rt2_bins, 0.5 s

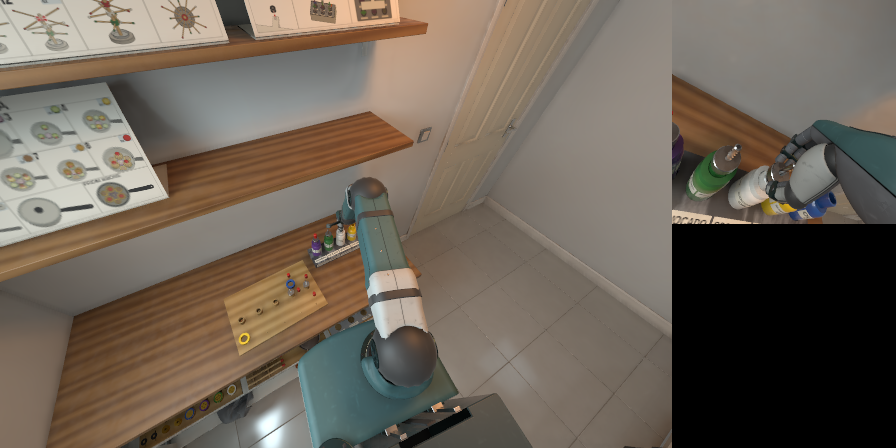R 701 -115 172, 0 0 -100, 98 -20 0, 25, tips 15 27 124, 21 67 125, 4 67 125. Base. Camera 13 148 1059, 61 -21 -76, -33 -94 0

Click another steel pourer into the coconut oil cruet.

0 128 128 120 128 128 128 229 128 128 128 128 128 128 128 128 128 128 128 128
